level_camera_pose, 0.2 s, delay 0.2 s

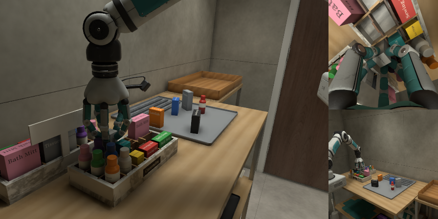R -130 253 537, 2 100 3, -50 3 -86, 26, tips 0 -24 148, 20 -7 147, 9 17 146, -10 17 146, -22 -7 147. Base. Camera 354, 1 32 95, 100 -5 0
R467563384502600503450503414026t500500500i500500500m500500500r500500500l500500500 B500500500

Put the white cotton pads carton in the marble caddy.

R468564384502600503449503414047t500491499i510497500m510509500r491509500l491497500
